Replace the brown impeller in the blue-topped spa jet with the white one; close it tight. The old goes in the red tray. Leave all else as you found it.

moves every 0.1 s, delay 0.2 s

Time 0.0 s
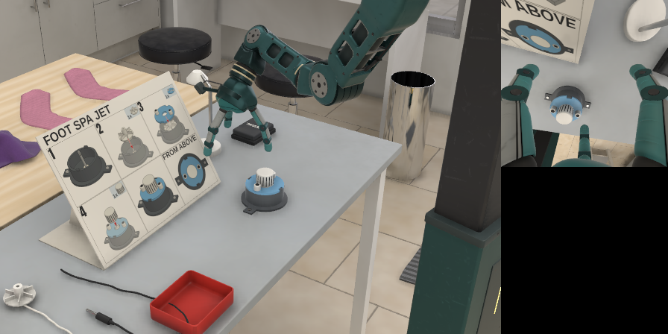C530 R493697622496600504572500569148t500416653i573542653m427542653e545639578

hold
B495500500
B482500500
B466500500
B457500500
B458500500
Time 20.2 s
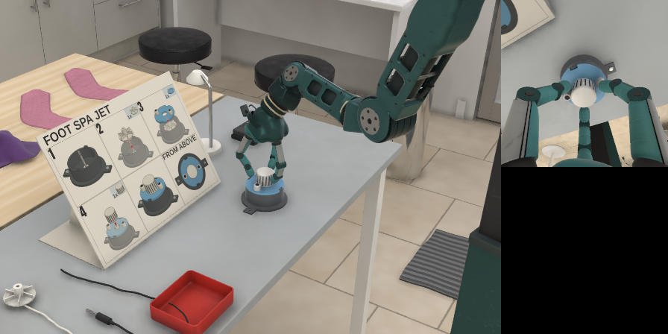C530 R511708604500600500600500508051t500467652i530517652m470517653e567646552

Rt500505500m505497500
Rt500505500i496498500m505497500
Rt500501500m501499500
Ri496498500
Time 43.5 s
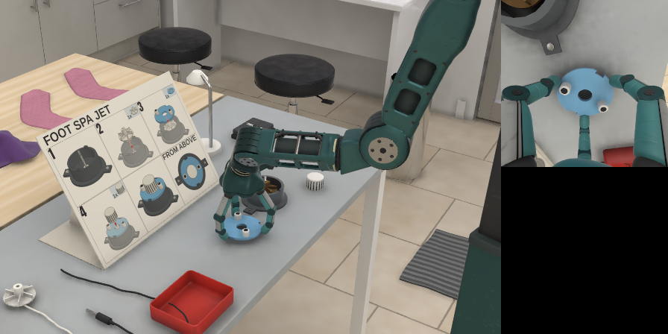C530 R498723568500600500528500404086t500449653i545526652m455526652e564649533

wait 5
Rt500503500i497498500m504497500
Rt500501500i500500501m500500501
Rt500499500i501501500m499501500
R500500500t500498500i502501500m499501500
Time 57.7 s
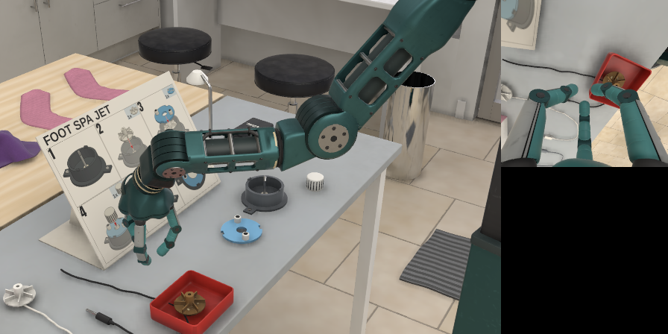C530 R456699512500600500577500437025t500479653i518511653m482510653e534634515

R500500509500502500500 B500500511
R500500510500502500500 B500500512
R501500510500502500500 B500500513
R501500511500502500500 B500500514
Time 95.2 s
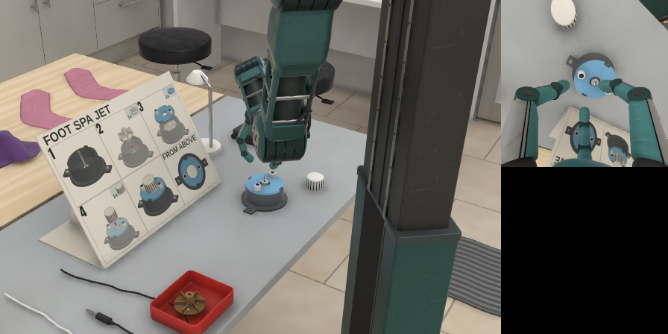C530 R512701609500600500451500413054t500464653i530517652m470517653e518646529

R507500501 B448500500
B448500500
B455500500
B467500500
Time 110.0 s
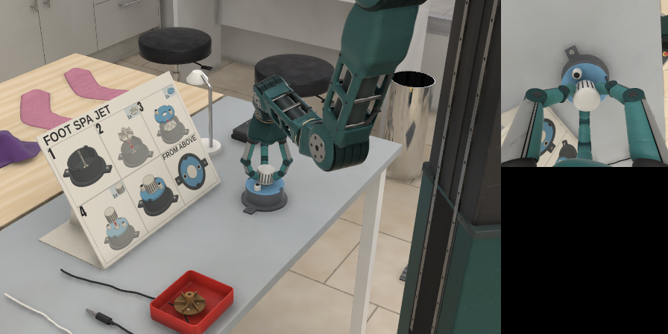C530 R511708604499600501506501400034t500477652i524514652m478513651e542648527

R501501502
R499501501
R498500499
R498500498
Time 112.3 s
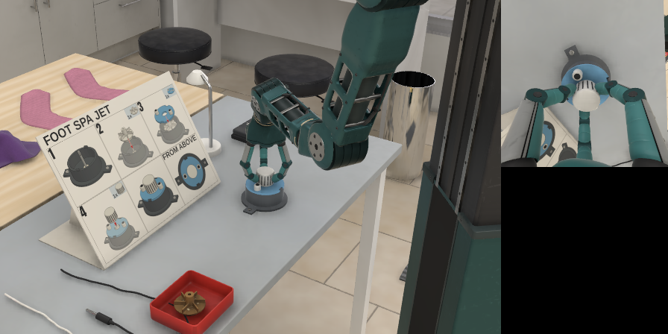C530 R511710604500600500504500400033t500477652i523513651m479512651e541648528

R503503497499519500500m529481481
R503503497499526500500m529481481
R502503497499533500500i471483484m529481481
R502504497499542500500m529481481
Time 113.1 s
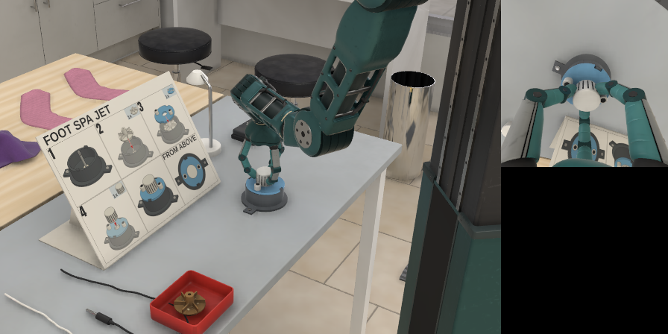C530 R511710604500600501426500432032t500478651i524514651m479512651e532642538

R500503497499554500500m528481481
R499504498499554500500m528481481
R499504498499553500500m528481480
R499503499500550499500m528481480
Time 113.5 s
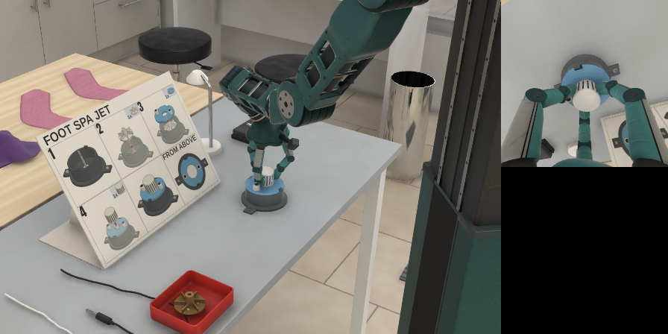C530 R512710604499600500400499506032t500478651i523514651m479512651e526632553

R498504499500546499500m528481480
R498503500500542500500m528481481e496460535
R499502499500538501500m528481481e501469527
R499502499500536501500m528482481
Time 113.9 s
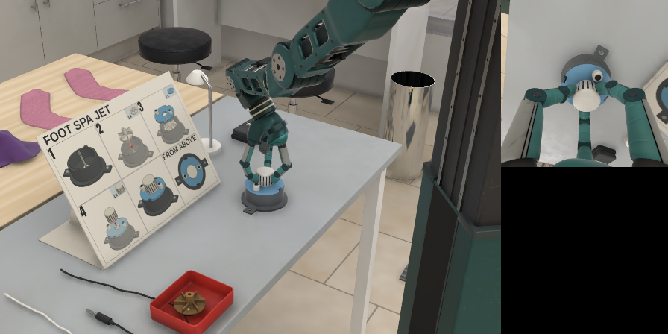C530 R512710604500600500428500570032t500477651i523514651m480512651e524618567

R499503500500539500500m528481481
R499504501500546500500m528481481e519518494
R499503502500552500500m528481481e525535481
R499503502500554500500t500524488i470483482m528484482
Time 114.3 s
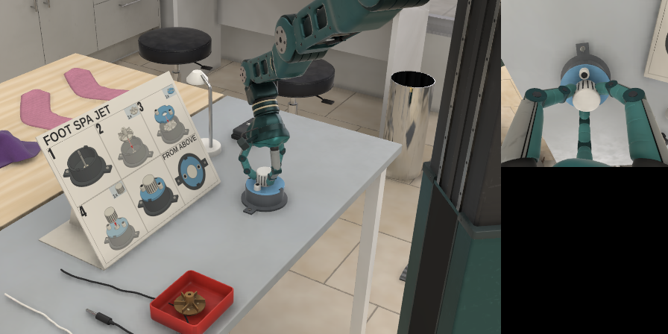C530 R512710603500600500477500597032t500477651i523514651m480512651e529617569

R500504502500554500500
R500504503501554500500
R500504503501554500500
R501504503501555500500
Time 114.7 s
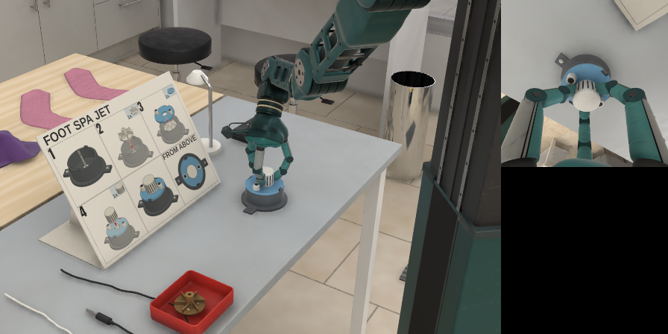C530 R511710603500600499552500585032t500478651i524514651m480512651e538632557

R501504504501556500500
R502504503501556500500
R503504503501551500500
R503504502500543500500
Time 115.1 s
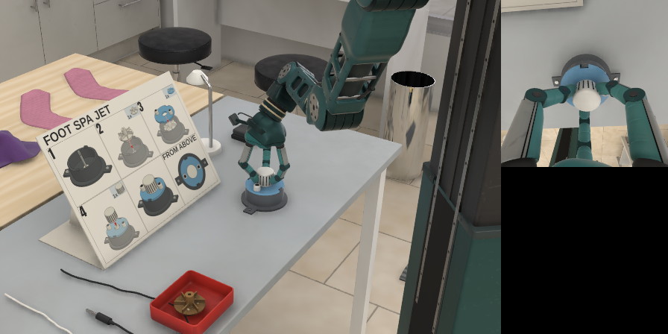C530 R511710603500600500597500523032t500478651i524514651m480512651e544643542

R504504502500531500500
R504504502500516500500
hold
R504504501
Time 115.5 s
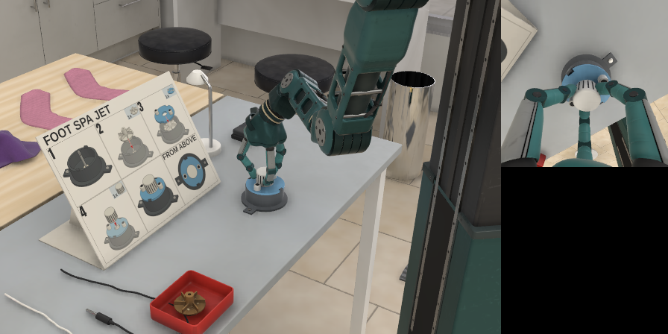C530 R510710603499600500595501469032t500478651i524514651m480512651e545646534

hold
Rt500513495i482490493m516490492
Rt500501500i498499500m502499500
Rt500499500i501500500m499500500
Rt500499500i501501500m499501500
Rt500499499i502501500m499501499
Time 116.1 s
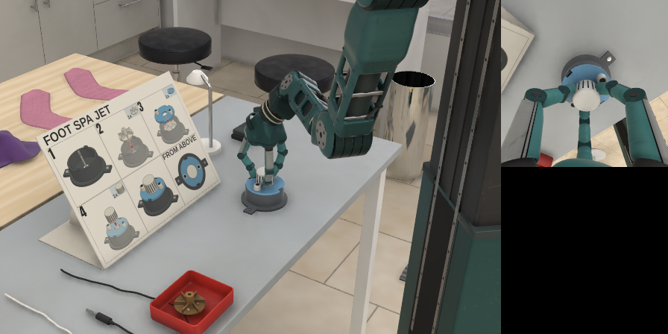C530 R510710603499600501595501468035t500476652i524514651m478513652e545646534

Rt500499499i503502501m499501499
Rt500493500i508505502m495503500
Rt500492501i511506504m494504501
Rt500492501i513508504
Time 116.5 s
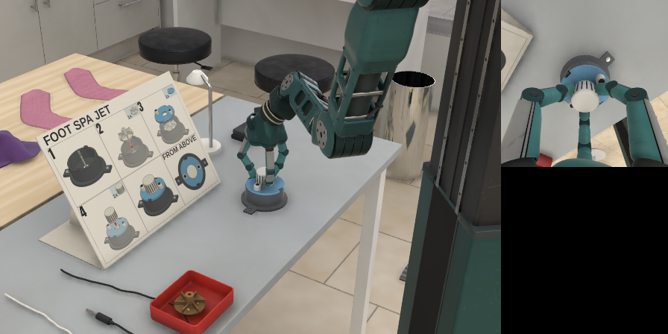C530 R511711604500600501595501467038t500472651i523513649m475514651e545646534

Rt500497501i515509505
R502503500499494500500i517510504m499500500
R503503501499480499500i518511505
R503503502500466499500i519511505
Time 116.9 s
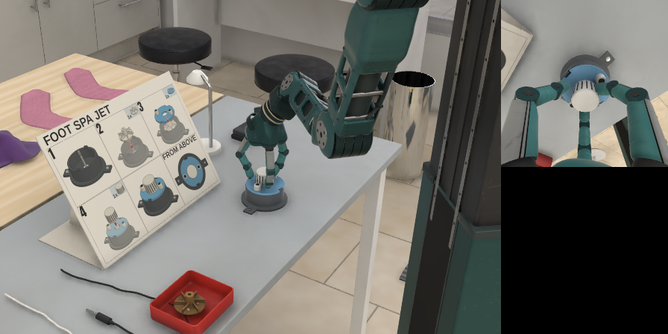C530 R511710603500600500596501471048t500466653i525514650m470517652e545646535

R502502503500454500500i520511505
R500502504499446500500i521512505
R499503504499443500500i521512504
R499503504498443500500i521512504
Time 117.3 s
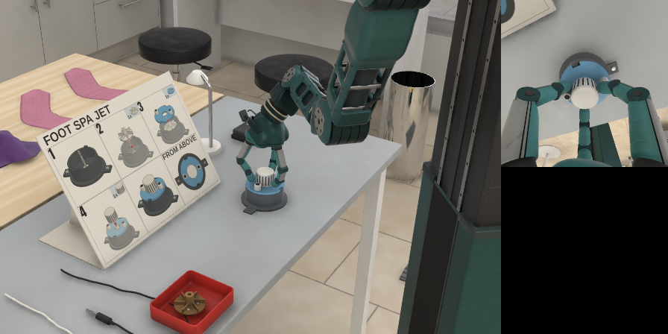C530 R512710603501600501595499533050t500466653i528516651m471517652e543641545

R499499502498444500500i497498500
R501498498499444500500i486492498
R505499494499444498500t500503499i484491497
R512500491498444496500i489494498
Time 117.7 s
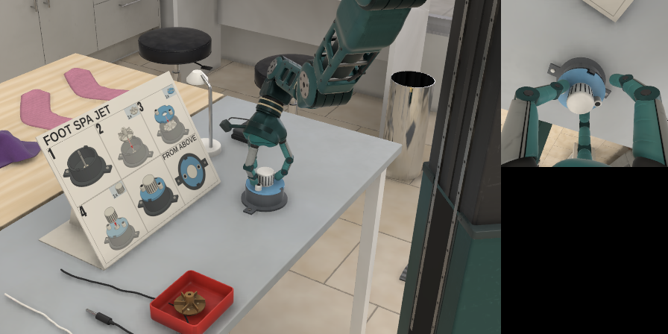C530 R508710606498600503539499592062t500464653i540523655m470517652e536629561

R519500496499441496500t500501499i494497498m512493499
R507498503500504501500t500498500i489494496m529484495 B500500500
Rt500495502i483490492m544475491
Rt500507498
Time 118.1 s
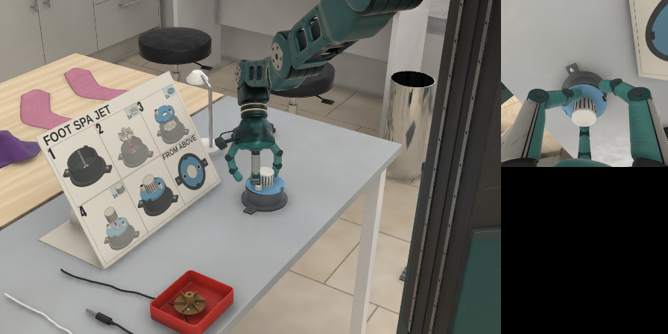C530 R506710602501600503501497600051t500477649i528516651m461522653e529622566

R495500499t500509497i488493495m527485490
Rt500512496i495497499m521488492
R493499496t500507498i501500502m515491495
R497498499t500498502i511505505m510493498
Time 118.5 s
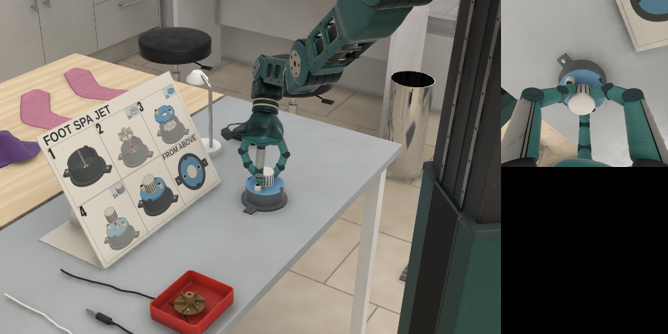C530 R508710603499600500510500599034t500478649i516509646m470518653e531624564

R501498501500499500500t500490504i516509506m506496499
R503497501i513508504
R503496501501500499500
R505495501t500494500i501500500m502499499
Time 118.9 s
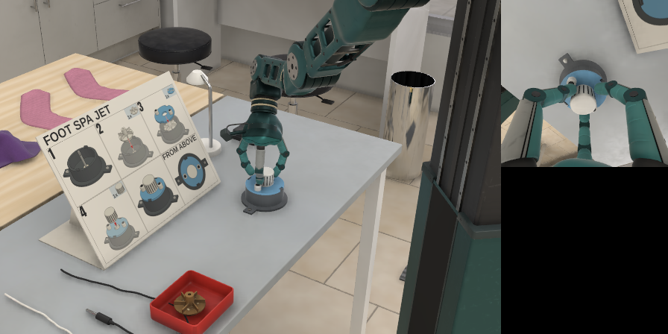C530 R509709603499600500508500600047t500473652i528516652m469518653e532625563

R506496500501501498500t500495500
Rm501499499
R502500501t500498500
hold
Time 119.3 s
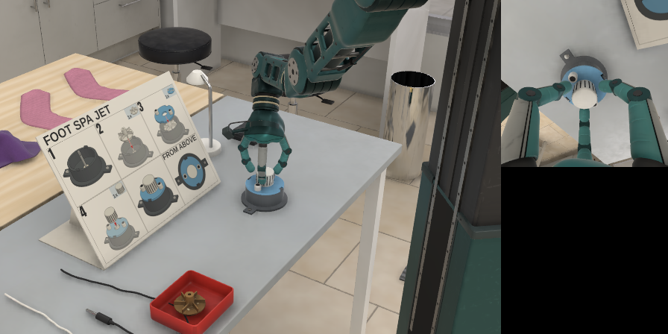C530 R511708603501600502509498600050t500467652i529517652m471517653e533627562

Rm499500500
hold
hold
hold
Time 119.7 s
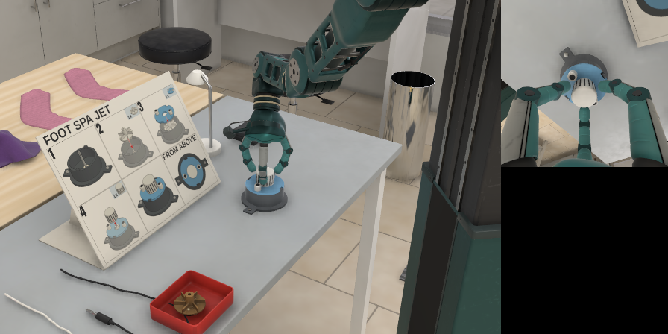C530 R511708603501600502509498600051t500466652i529517652m471517652e533627562

R501500501499500501500
R500500501498497501500
R500500500499486501500
R500500500500472500500
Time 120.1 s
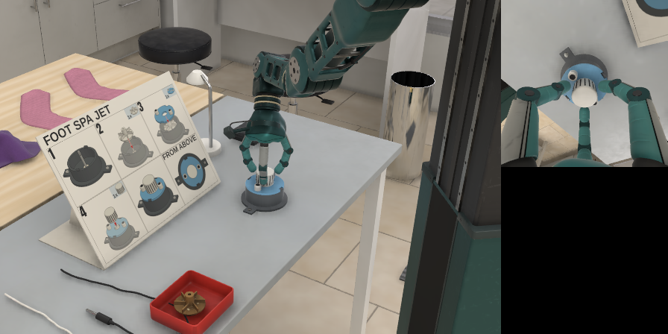C530 R511708604500600500508500600051t500466652i529517652m471517652e532625563

R500500499500459500500
R499500499500451500500
R499500499500448499500
R500500500501447499500
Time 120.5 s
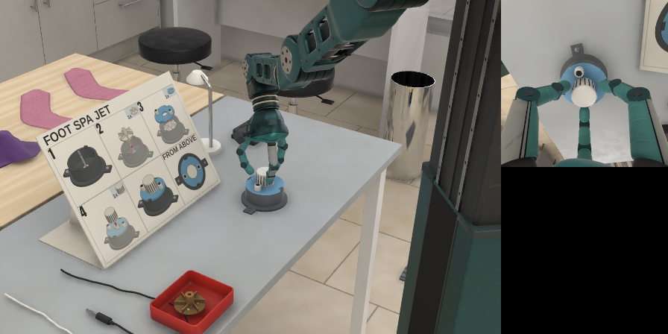C530 R511708604499600500454500589051t500466652i529517652m471517652e527622564

R500500499501447500500
R500500499500447500500
R500500499500447499500
R500500499501446499500
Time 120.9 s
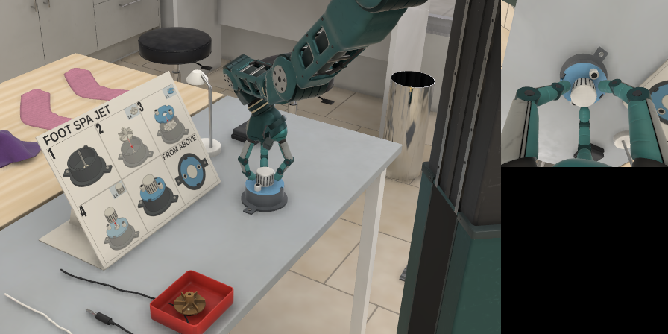C530 R511708604499600500404499529051t500466652i529517652m471517652e525631554

R500500499501446500500
R500500499501447500500
R500500499501447500500
R500501499500447500500
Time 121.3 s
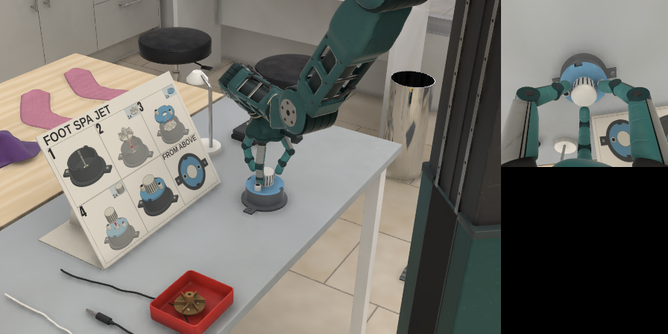C530 R511708604500600500412500452051t500466652i529517652m471517652e531641540

R501501499500447500500
R501500500501448501500
R500500500501455501500
R500500500501465500500
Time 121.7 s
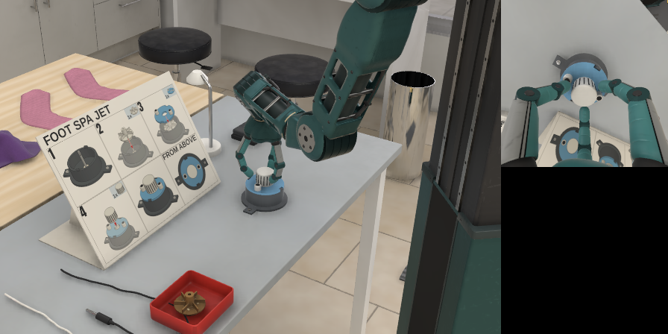C530 R511708604500600499473500404051t500466652i529517652m471517652e539647530

R500500500500480500500
R500500500500493501500
R500500500
hold
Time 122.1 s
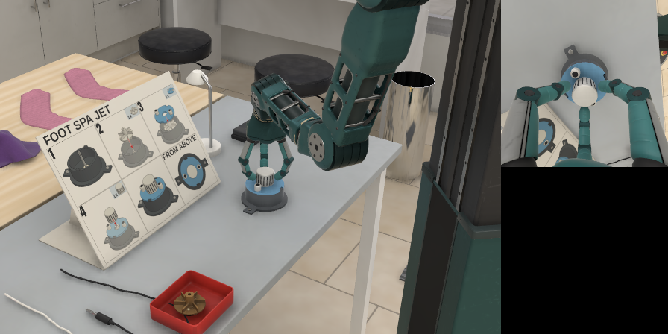C530 R511707604500600500506500400051t500466652i529517652m471517652e542648527

hold
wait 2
R501501500t500505500i496498500m504498500
R502501500
Rt500505500i496498500m504498500
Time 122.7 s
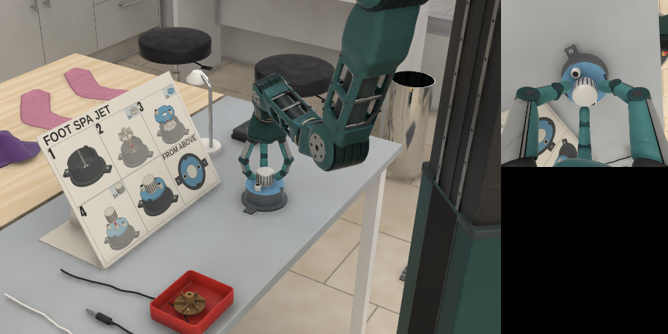C530 R511708604499600500506500400050t500467652i529517652m471517652e542648527

Rt500505500i496498500m504498500
Rt500505500i496498500m504498500
Rt500501500i496498500m501500500
Rt500499500i499499500
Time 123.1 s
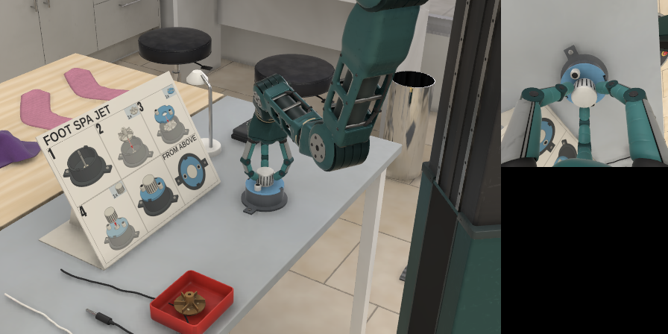C530 R511708604499600500506500400040t500472653i524514652m475514653e542648527

R501500499500502500500t500510496i489494495m513493495
R500500499500514500500t500520492i478487489m524486488
R500500500500527500500t500521491i478487488m524486487
R500500500499540500500
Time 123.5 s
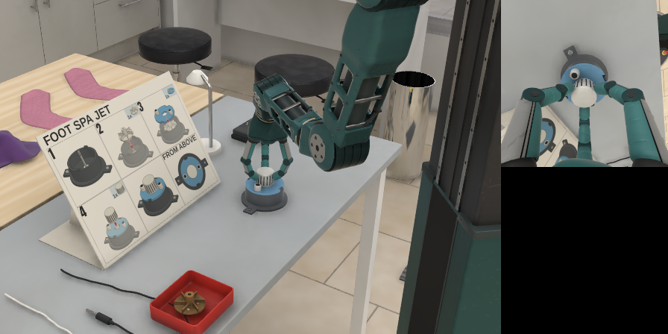C530 R511708604499600500497500400036t500473652i522513652m476514652e542648527

R500500500499548500500i480488489
R500500500500552499500t500520491i478487488m524486487
R500500500500553499500t500522490i475486486m527484485
R500500500499553500500t500525488i472484483m530482482
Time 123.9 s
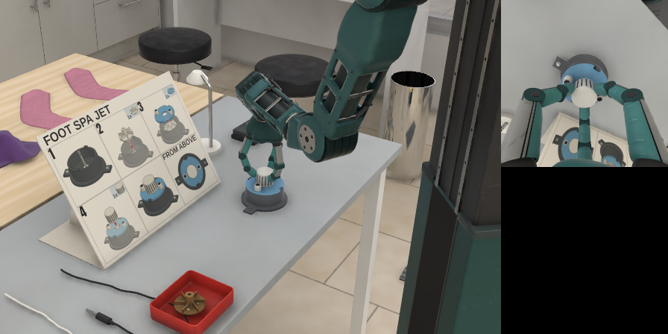C530 R511708603499600500436500423036t500474652i522513652m476514652e535645534

R500500500499553500500t500526487i471483481m531481480
R500500500499553500500i471483482
R500500501499552500500
R500500501499552500500
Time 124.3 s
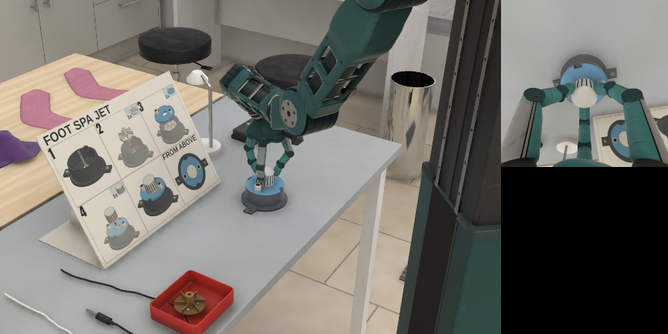C530 R511708603499600500400499491035t500474652i522513651m477513652e528636547

R500500501500552500500
R500500501500553500500
R501499501500553500500
R501500501500553501500
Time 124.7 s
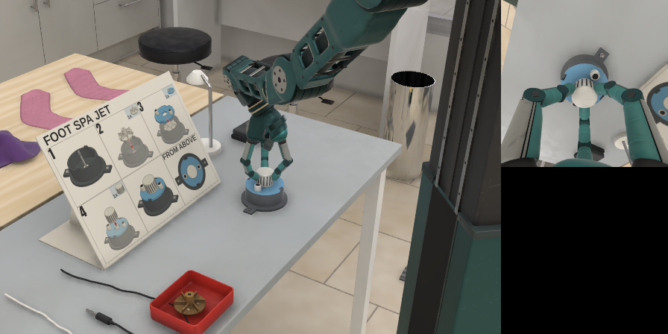C530 R511708603500600500423500564035t500475652i522513652m477513652e525626560

R501500501500553501500
R501500500500553501500
R501500500500553501500
R501500500500553501500
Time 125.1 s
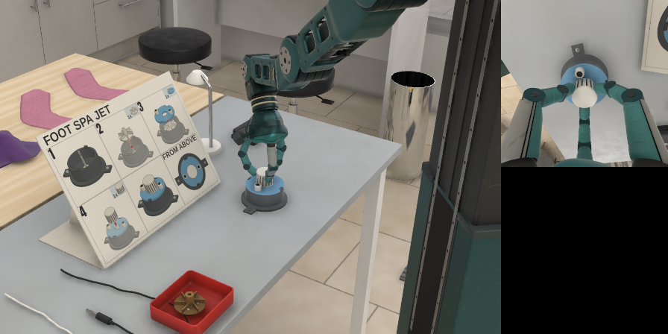C530 R511708603501600500490500600035t500475652i522513652m477513652e530623564

R501500500500553501500
R501500500501553501500m530482481
R501500500501553501500
R501500500501553501500
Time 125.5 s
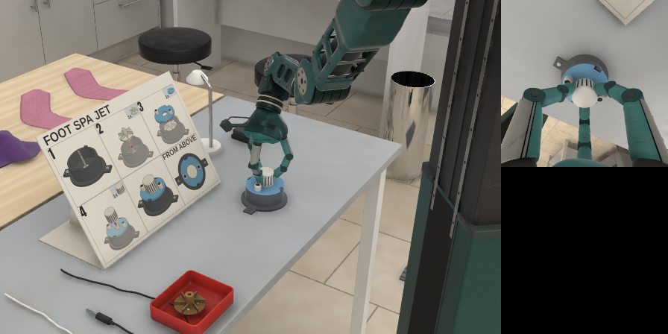C530 R511708604501600499563500577035t500474652i522513652m477513652e539633556

R501500499501554500500
R501500499501554500500
R501500499501553501500
R501500499501553501500
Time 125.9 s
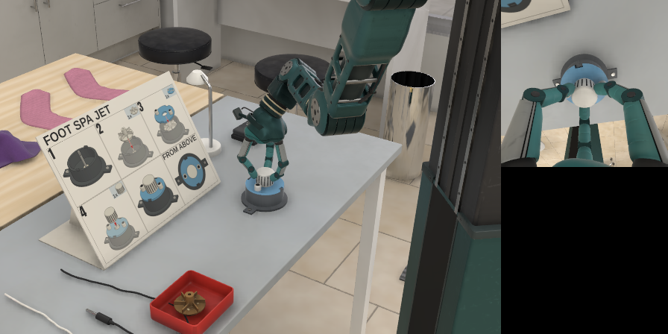C530 R511708604501600499600499510035t500474652i522513652m477513652e544643542

R501500499501552500500
R500500499501545500500
R500500499502535500500
R500500499502520500500
